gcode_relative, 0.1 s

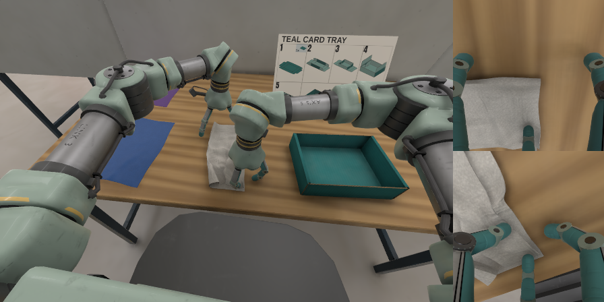R 408 4 817, 0 0 -100, -83 -55 0, 49, tips 0 -34 147, 27 16 146, -28 15 147. L 633 133 824, 0 12 -99, 86 50 6, 142, tips 0 82 146, 71 -41 147, -71 -41 146. Base. Head 9 49. Camera 103 12 1278, 65 10 -75, 15 -99 0

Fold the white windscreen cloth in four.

T1 G91 G1 X-0.9 Y-0.6 Z-0.8 A0.0 B0.0 C0.0 S49.7
T2 G91 G1 X0.0 Y0.0 Z0.0 A0.0 B0.0 C0.0 S141.5
